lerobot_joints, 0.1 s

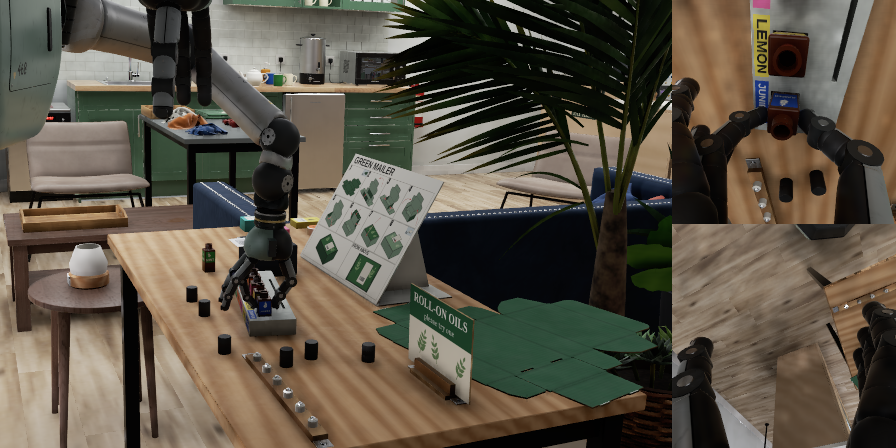R joints 165 55 -134 131 -84 42 62, 366 -303 499, 0 0 -100, 0 100 0, 126, tips 0 -75 145, 23 74 147, 0 74 147, -23 74 147. L joints 77 58 -112 97 -60 -10 -42, 441 361 63, -5 1 -100, 98 17 -4, 23, tips 0 21 145, 23 -78 145, 0 -20 147, -23 -77 145. Torso joints 850. Base. Camera 487 -1164 566, 5 97 -22, 100 -5 3
{"right_j1.pos": 164.7, "right_j2.pos": 54.8, "right_j3.pos": -133.8, "right_j4.pos": 131.1, "right_j5.pos": -84.2, "right_j6.pos": 42.2, "right_j7.pos": 62.4, "right_grip.pos": 100, "right_thumb_x.pos": 0.0, "right_thumb_y.pos": -75.3, "right_thumb_z.pos": 145.1, "right_index_x.pos": 23.0, "right_index_y.pos": 73.7, "right_index_z.pos": 146.7, "right_middle_x.pos": 0.0, "right_middle_y.pos": 73.7, "right_middle_z.pos": 146.7, "right_ring_x.pos": -23.0, "right_ring_y.pos": 73.7, "right_ring_z.pos": 146.7, "left_j1.pos": 76.6, "left_j2.pos": 57.7, "left_j3.pos": -111.6, "left_j4.pos": 97.5, "left_j5.pos": -60.3, "left_j6.pos": -9.8, "left_j7.pos": -42.0, "left_grip.pos": 18, "left_thumb_x.pos": 0.0, "left_thumb_y.pos": 20.5, "left_thumb_z.pos": 145.3, "left_index_x.pos": 23.0, "left_index_y.pos": -77.8, "left_index_z.pos": 144.9, "left_middle_x.pos": 0.0, "left_middle_y.pos": -20.1, "left_middle_z.pos": 147.5, "left_ring_x.pos": -23.0, "left_ring_y.pos": -77.4, "left_ring_z.pos": 144.8, "t1.pos": 850.0, "forward.pos": 0.0, "left.pos": 0.0, "turn_left.pos": 0.0}

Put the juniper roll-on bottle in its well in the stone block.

{"right_j1.pos": 164.7, "right_j2.pos": 54.8, "right_j3.pos": -133.8, "right_j4.pos": 131.1, "right_j5.pos": -84.2, "right_j6.pos": 42.2, "right_j7.pos": 62.4, "right_grip.pos": 100, "right_thumb_x.pos": 0.0, "right_thumb_y.pos": -75.3, "right_thumb_z.pos": 145.1, "right_index_x.pos": 23.0, "right_index_y.pos": 73.6, "right_index_z.pos": 146.8, "right_middle_x.pos": 0.0, "right_middle_y.pos": 73.6, "right_middle_z.pos": 146.8, "right_ring_x.pos": -23.0, "right_ring_y.pos": 73.6, "right_ring_z.pos": 146.8, "left_j1.pos": 76.6, "left_j2.pos": 57.7, "left_j3.pos": -111.6, "left_j4.pos": 97.5, "left_j5.pos": -60.2, "left_j6.pos": -9.8, "left_j7.pos": -42.1, "left_grip.pos": 19, "left_thumb_x.pos": 0.0, "left_thumb_y.pos": 20.3, "left_thumb_z.pos": 144.8, "left_index_x.pos": 23.0, "left_index_y.pos": -77.5, "left_index_z.pos": 145.0, "left_middle_x.pos": 0.0, "left_middle_y.pos": -20.7, "left_middle_z.pos": 146.6, "left_ring_x.pos": -23.0, "left_ring_y.pos": -77.5, "left_ring_z.pos": 144.7, "t1.pos": 850.0, "forward.pos": 0.1, "left.pos": 0.1, "turn_left.pos": 0.0}
